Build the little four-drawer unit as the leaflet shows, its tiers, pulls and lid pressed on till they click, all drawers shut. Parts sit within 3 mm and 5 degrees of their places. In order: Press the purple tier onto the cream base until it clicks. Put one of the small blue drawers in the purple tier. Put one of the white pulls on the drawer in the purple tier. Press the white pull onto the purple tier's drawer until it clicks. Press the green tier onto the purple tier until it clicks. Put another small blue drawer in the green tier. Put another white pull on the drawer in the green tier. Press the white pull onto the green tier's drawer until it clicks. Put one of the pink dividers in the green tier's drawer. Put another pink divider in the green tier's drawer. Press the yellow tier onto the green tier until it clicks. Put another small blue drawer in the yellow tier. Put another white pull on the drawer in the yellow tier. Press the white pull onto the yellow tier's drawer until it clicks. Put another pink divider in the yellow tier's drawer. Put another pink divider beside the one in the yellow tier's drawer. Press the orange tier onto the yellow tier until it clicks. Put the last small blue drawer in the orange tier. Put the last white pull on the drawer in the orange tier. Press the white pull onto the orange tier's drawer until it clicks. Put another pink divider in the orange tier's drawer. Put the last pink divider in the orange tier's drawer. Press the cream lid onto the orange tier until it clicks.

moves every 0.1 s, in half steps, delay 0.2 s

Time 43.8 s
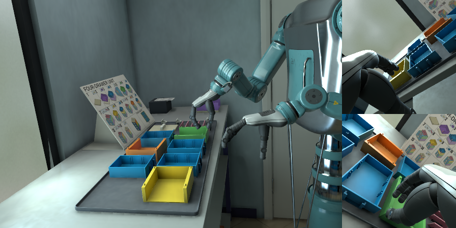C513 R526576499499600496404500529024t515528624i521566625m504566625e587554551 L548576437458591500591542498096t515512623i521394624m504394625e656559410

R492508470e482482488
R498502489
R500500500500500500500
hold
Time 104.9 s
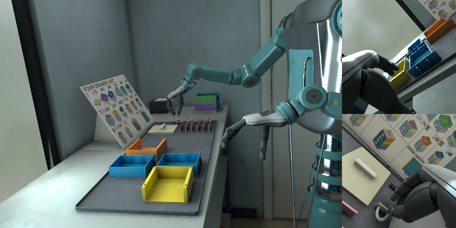C513 R501581585499600500402499521009t515535624i521558625m504559625e595545597 L548576437458591500591542498096t515512623i521394624m504394625e656559410

R500524500
R500516500
R500510500
hold
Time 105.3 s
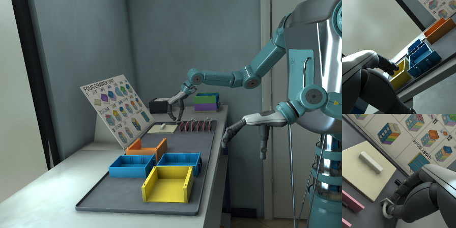C513 R501588584500600499402500520009t515535624i521558625m504559625e596547596 L548576437458591500591542498096t515512623i521394624m504394625e656559410

Rt501500500
Rt501502500i500497500m500497500
Rt501504500i500495500m500495500
Ri500495500
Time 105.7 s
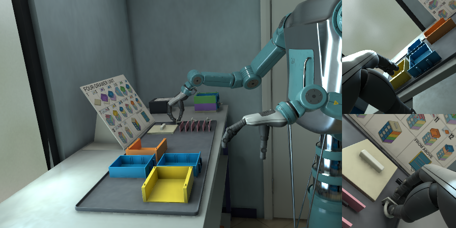C513 R501589584500600499402500520008t514536624i521558625m504559625e596547596 L548576437458591500591542498096t515512623i521394624m504394625e656559410

Rt500503500i500494500m500495500
R500498500t500499500i500497500m500499500
R500488500t501506498i500495498m500498499
R500476500t502513495i499491495m500496497
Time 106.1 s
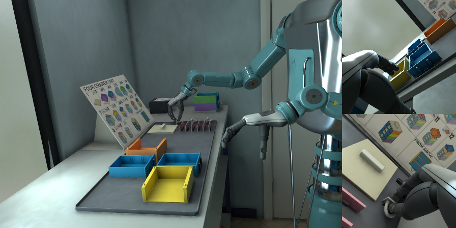C513 R501589584500600499402500520001t515538624i521554626m504554626e596547596 L548576437458591500591542498096t515512623i521394624m504394625e656559410

R500466500t502518493i499488494m500494496
R500462500
R500462500m501495498
R500464500
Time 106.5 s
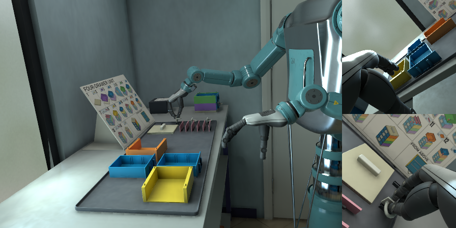C513 R501584584500600500402500520000t515540623i521553625m504553625e595546597 L548576437458591500591542498096t515512623i521394624m504394625e656559410

R500478500
R500490502m500494497
hold
R500500500
